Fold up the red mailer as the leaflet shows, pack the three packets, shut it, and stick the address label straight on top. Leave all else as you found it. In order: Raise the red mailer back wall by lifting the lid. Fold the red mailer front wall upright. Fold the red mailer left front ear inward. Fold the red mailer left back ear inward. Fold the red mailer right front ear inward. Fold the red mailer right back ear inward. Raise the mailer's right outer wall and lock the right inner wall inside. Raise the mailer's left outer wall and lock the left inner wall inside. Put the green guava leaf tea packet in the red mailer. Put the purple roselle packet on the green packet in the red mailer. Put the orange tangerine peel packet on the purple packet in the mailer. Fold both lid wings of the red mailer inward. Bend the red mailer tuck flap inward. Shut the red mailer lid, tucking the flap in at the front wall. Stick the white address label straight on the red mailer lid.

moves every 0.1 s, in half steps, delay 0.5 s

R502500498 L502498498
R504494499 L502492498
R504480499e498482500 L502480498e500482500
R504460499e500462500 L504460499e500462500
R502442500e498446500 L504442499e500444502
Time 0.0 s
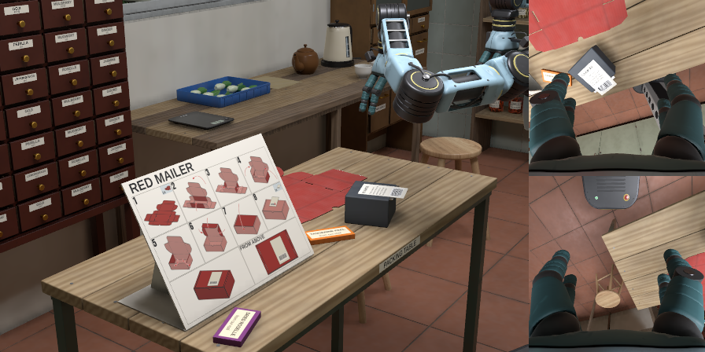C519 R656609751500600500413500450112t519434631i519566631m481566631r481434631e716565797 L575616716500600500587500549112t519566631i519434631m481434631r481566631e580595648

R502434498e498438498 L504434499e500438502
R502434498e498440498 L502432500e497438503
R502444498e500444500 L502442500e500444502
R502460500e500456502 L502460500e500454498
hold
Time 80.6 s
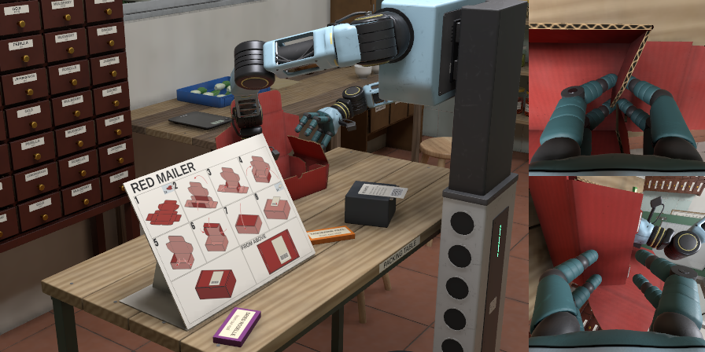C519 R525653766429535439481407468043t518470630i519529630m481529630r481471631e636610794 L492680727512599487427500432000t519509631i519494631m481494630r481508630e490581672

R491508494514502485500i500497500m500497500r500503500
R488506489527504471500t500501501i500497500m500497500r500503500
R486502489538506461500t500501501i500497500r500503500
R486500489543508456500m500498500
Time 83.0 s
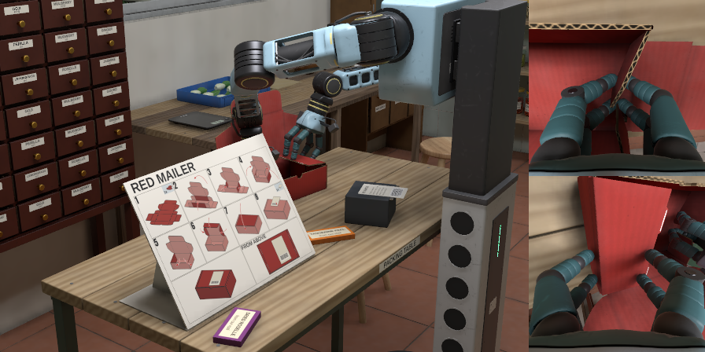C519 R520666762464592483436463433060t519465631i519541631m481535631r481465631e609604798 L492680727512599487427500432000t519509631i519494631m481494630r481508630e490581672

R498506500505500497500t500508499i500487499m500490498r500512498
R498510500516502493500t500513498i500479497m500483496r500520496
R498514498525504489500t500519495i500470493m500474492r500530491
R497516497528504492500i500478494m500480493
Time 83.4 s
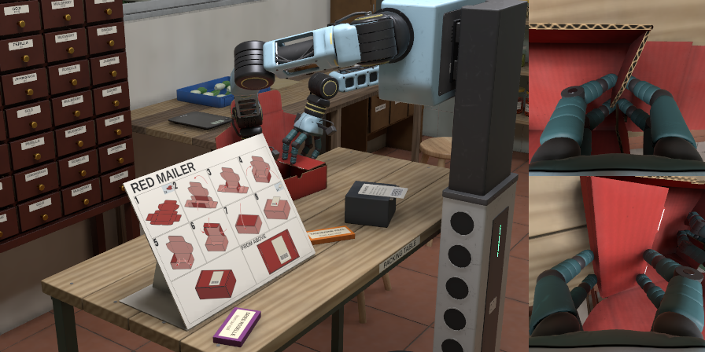C519 R520666762467593487434467432059t519465631i519540631m481534631r481465631e608604798 L492680727512599487427500432000t519509631i519494631m481494630r481508630e490581672

R495516493526504494500t500518495i500483495m500485494r500527491
R494516492526504496500t500509499i500499501m500499501r500517496
R494516492525504498500t500505501i500500501m500503503r500512498
R494518490524504501500t500501502i500505502m500507504r500506499
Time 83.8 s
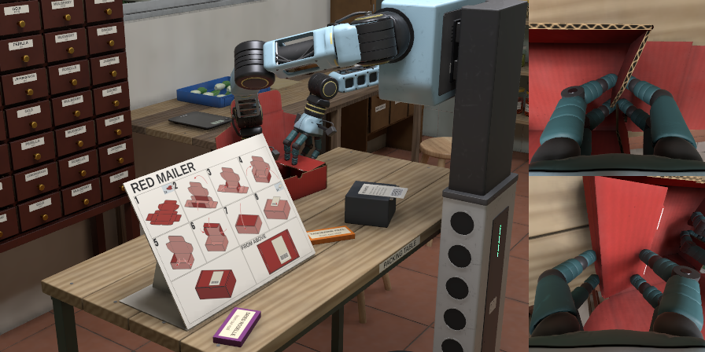C519 R521667762468594489434470432046t519470630i519532631m481523629r481470631e607604798 L492680727511599487427500432000t519509631i519494631m481494630r481508630e490581672

R495520493524504503500t500502500i500503501m500505502r500507498e479506485
R497522493525504506500i500503501r500506499
R501520496527504506500t500507498i500493498m500495498r500513496
R500520498529506509500t500514495i500482493m500485493r500523491
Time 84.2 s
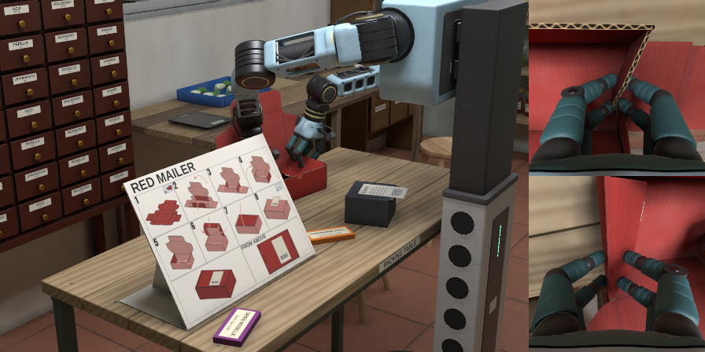C519 R522669764473596505430484430018t519481628i519515627m481507625r481481629e603605795 L492680727511599487427499432000t519509631i519494631m481495630r481509630e490581672

R502518498532506512500t500518493i500475488m500479489r500529486
R502520498536506514500t500517493i500475488m500480489r500529485
R501518496532506513500
Ri500479490m500481489r500526486
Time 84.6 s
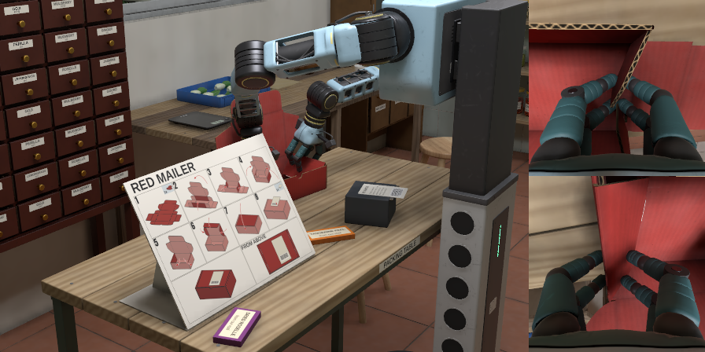C519 R522671764472594519429493430024t519479629i519519629m481513628r481480630e600606793 L492680727511599487427500432000t519509631i519494631m481494630r481508630e490581672

Rt500513495i500481491
R498510498503500503500i500483492r500525486
hold
hold
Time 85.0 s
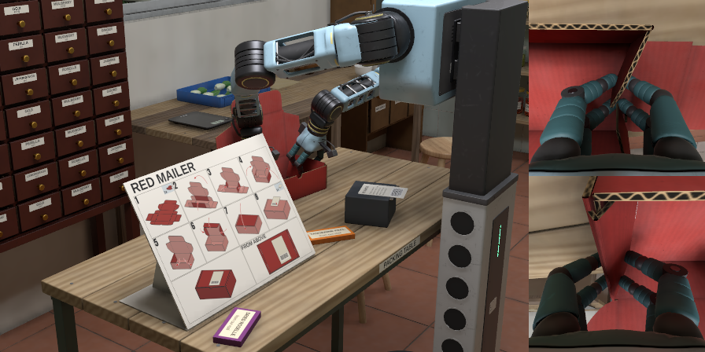C519 R522673764469588536426502432014t518485627i519514627m481509627r481485629e598608790 L492680727511599487427500432000t519509631i519494631m481494630r481508630e490581672

Rt500512496i500484493r500524487
R498510498503498505500
R500510500506496512500i500483493r500525486
R501512504511494517500
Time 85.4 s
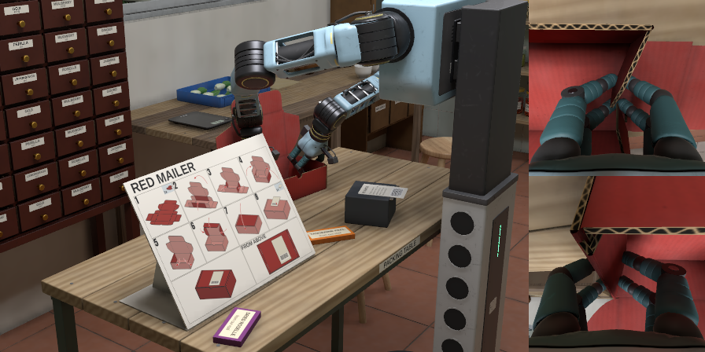C519 R523673764466583544425505434010t518485627i519512626m481508626r481486629e597609789 L492680727511599487427500432000t519509631i519494631m481494630r481508630e490581672

R503512507514494522500
R502514509515494522500
R501516506515496522500m500481488
R501518506516498518500
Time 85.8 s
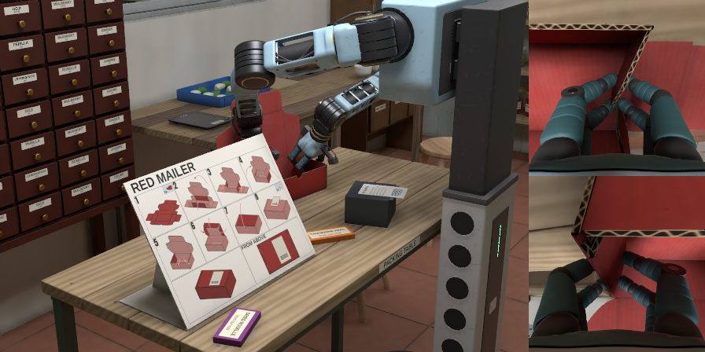C519 R523673764465582545425504433010t518486627i519512626m481508626r481486628e597609789 L492680727511599487427500432000t519509631i519494631m481494630r481508630e490581672

R499520504516500518500i500487495m500479487r500521488
R500520502515500514500
hold
Ri500487494m500482489r500521488
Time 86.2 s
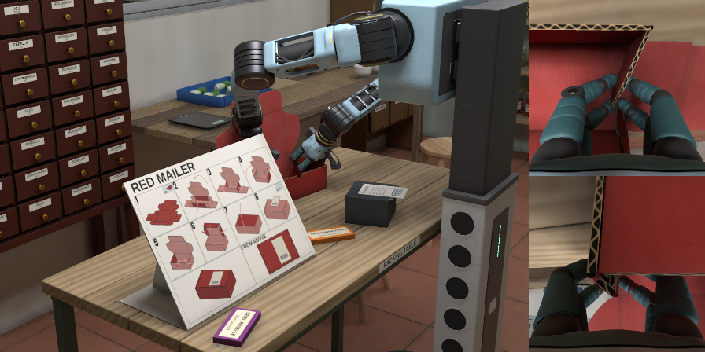C519 R523674765456576548427501432006t518488626i519510625m481508627r481488628e599610789 L492680727512599488427500432000t519509631i519494631m481494630r481508630e490581672

hold
hold
R500520502
R500526502t501506498i500492497m500486492r500517491
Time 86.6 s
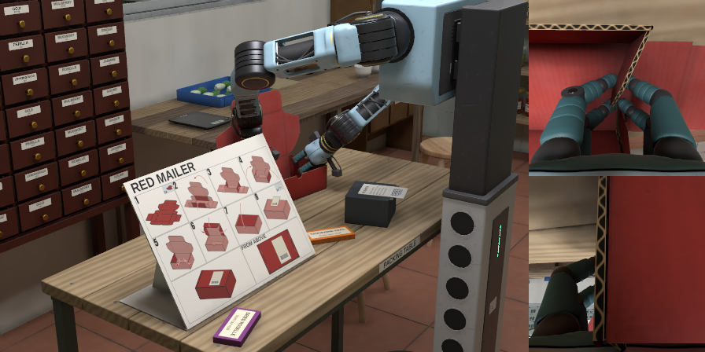C519 R523675765449567554427500431003t518489626i519508625m481508627r481489627e600612788 L492680727512599488427500432000t519509631i519494631m481494630r481508630e490581672

R500534502t501504499i500495498m500489494r500514493
R500538502t500502500i500497500m500492496r500511495
Rt500501500i500499500m500493497r500509496
Rt500501500i500500501m500494497r500508496
Rt500501500m500495498r500508497
Rt500501500i500501500m500496498r500507497
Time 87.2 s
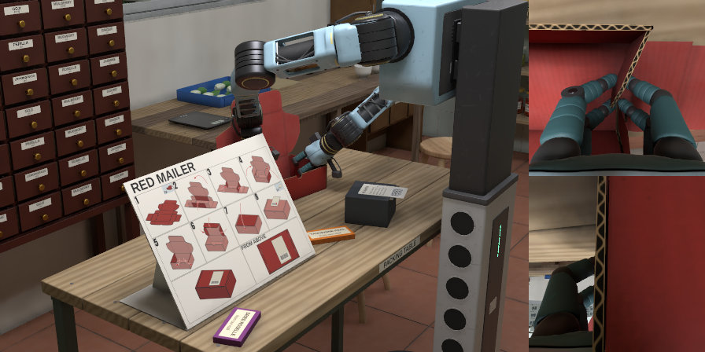C519 R523675766449566555427500432004t518489626i519509625m481508627r481489627e600612787 L492680727511599488427500432000t519509631i519494631m481494630r481508630e490581672

Rt500501500i500501500
R499526506508500508500m500497498
Rt500501500r500507498
Rm500497499
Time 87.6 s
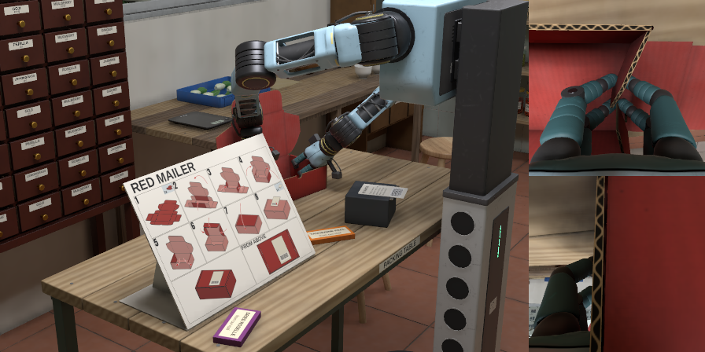C519 R523677765450568553427500431006t518487627i519510626m481509627r481488627e600612787 L492680727511599488427500432000t519509631i519494631m481494630r481508630e491581672

Rt500508499i500494499m500490498r500513496
R499520506 L499516496500500500500t500495498i500506497m500505498r500494498
R499512506 L495508493506500508500t501500500i500499500m500499500r500499500
R497506505 L492498492513500513500t500502500i500498500m500498500r500502500
R497498505 L488488491517500516500t500505500i500496500m500496500r500505500
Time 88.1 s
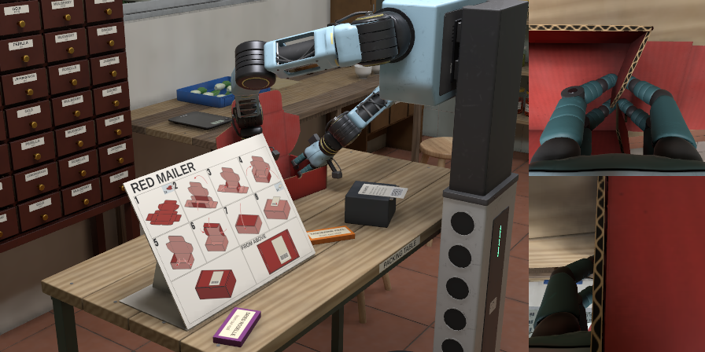C519 R523677765451570552427500431008t518486628i519511626m481509626r481487627e600612787 L492680727511599488427500432000t519509631i519494631m481494630r481508630e490581672

R501494506 L487476493517500514500t500511500i500488500m500490500r500512500e483464465
R508496510508502508500m500490495e503496505 L495462497514502511500t500510500i500488500m500488501r500512501e487460475
R525498516506504508500m500489495 L509448504509504506500t500506500r500508501
R542500522505508505500 L525430516503506503500r500502501
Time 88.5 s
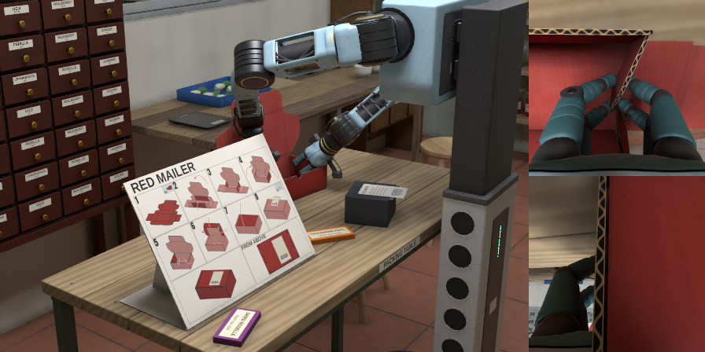C519 R523677765451569553427500431005t518488629i519509627m481509628r481488628e600612787 L492680726507599491427499432002t519510631i519492631m481492630r481509630e489580670

R559500530503510503500i500494497 L537420527502510500500
R572502537503512503500 L545422537500514498500
R582502544503514503500 L542438540504516493500t500502500i500498500m500497500r500502500
R590502547502516502500t500505498 L532460538509516488500i500498500
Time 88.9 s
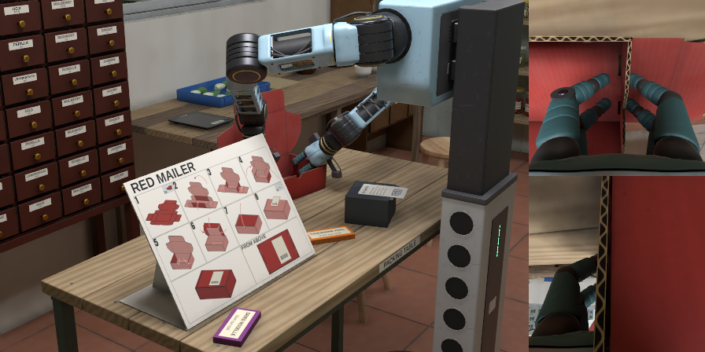C519 R523676766450568554427500432005t518489629i519510627m481509628r481489628e601612788 L490676726501600499426500432022t519520631i519482631m481483631r481520631e487576665

R595502551502518500500e563482531 L515478534515516481500t500509500i500491500m500490500r500510500
R597504551502520500500 L499494531518518473500
R596504549502518500500 L484502527519518470500i500493500
R592502546502518500500 L476506525522518468500
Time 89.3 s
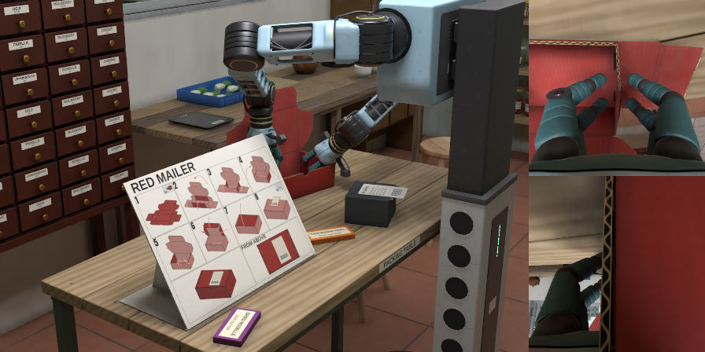C519 R532676771452566558423500436005t518489629i519510627m481509628r481489629e606611791 L495664730500600501423501437025t519521631i519479631m481480631r481520631e486569665

R584502544502516500500 L472514524522516466500
R575502540502514500500 L472528524523514464500
R563502531502512502500 L470546522524510460500t500503500i500497500m500497500r500503500
R546502523 L466566515526508459500
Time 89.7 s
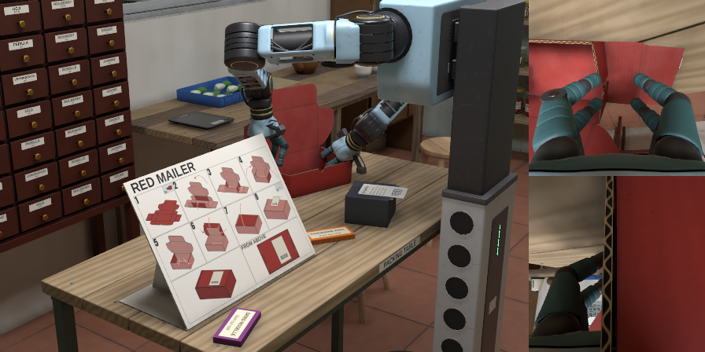C519 R547676778458566562418500443005t518489629i519510627m481509628r481489629e616609796 L498660736512599507418514445041t519529631i519472631m481471631r481529631e486569665

R529506515502506500500 L468566505523504464500m500498500
R517514508 L480548499516502477500
R510522502502502500500
R508528502i500493497
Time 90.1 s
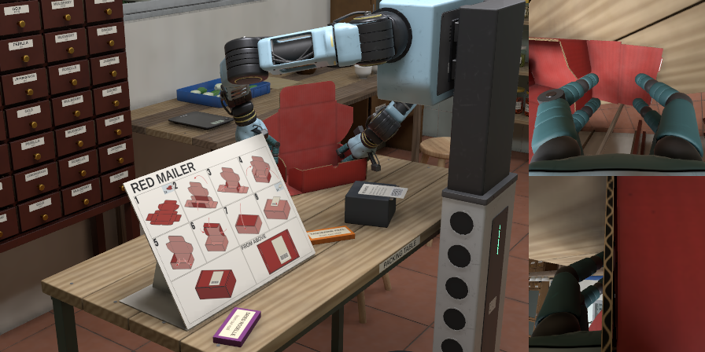C519 R561676786464566565413500451005t518489629i519510627m481509628r481488629e628605799 L493664741535592517419539456045t519531631i519469631m481469631r481531631e488580663

R506528499i500494498
Rm500490495
R504524499 L502500500500500500500
R504522499
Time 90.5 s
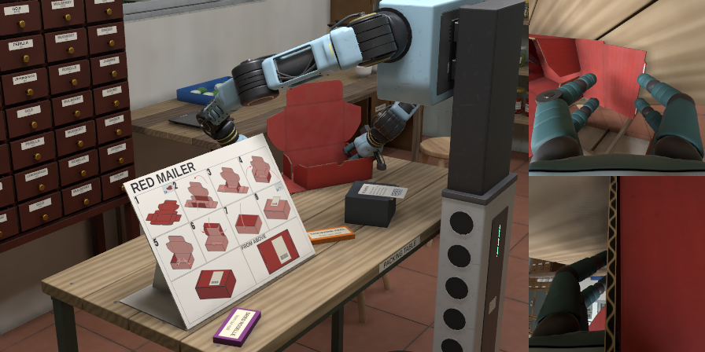C519 R564676788466567566411500454005t518489629i519511627m481509628r481488629e630604800 L489672742549583525426555462049t519533631i519467631m481467631r481533631e492590667

Re486516491
hold
hold
R506522499
